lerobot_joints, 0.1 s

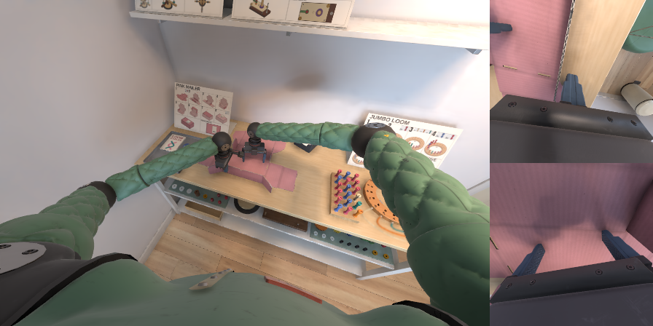R joints 73 14 -105 72 85 -71 55, 802 51 16, -12 -1 -99, 9 -100 0, 110. L joints 36 41 -56 109 51 -95 -47, 668 189 70, 1 0 -100, -98 19 -1, 0. Torso joints 845. Head 8 50. Camera 138 13 799, 63 9 -77, 14 -99 0
{"right_j1.pos": 72.8, "right_j2.pos": 14.0, "right_j3.pos": -104.8, "right_j4.pos": 72.2, "right_j5.pos": 85.0, "right_j6.pos": -70.8, "right_j7.pos": 55.2, "right_grip.pos": 100, "left_j1.pos": 36.0, "left_j2.pos": 40.8, "left_j3.pos": -55.8, "left_j4.pos": 108.6, "left_j5.pos": 51.3, "left_j6.pos": -94.8, "left_j7.pos": -47.4, "left_grip.pos": 0, "t1.pos": 845.3, "pan.pos": 7.9, "tilt.pos": 50.3}

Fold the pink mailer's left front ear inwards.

{"right_j1.pos": 71.6, "right_j2.pos": 14.3, "right_j3.pos": -104.2, "right_j4.pos": 71.6, "right_j5.pos": 85.6, "right_j6.pos": -69.3, "right_j7.pos": 54.0, "right_grip.pos": 100, "left_j1.pos": 33.9, "left_j2.pos": 43.4, "left_j3.pos": -55.6, "left_j4.pos": 112.0, "left_j5.pos": 51.4, "left_j6.pos": -94.4, "left_j7.pos": -46.3, "left_grip.pos": 0, "t1.pos": 844.6, "pan.pos": 8.0, "tilt.pos": 50.3}
